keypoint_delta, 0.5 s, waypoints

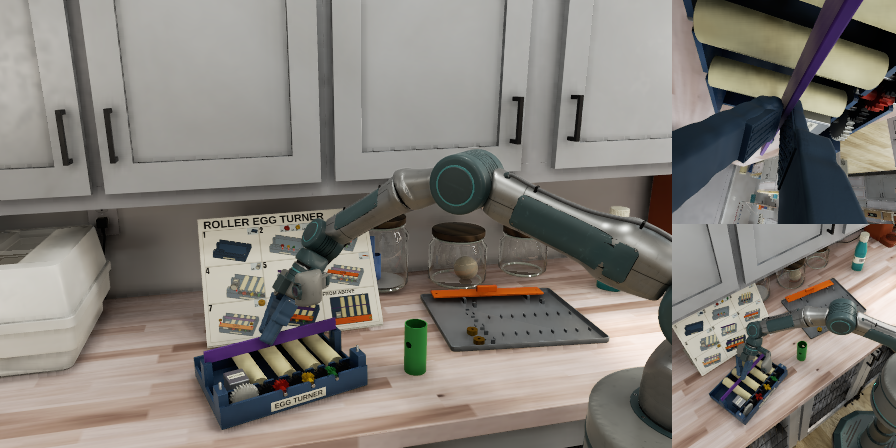R -163 544 1066, -51 80 -30, 46 -4 -89, 3. Base. Camera 648, -1 26 97, 100 2 0

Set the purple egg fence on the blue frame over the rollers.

R503519503500498494496498502 B500500500
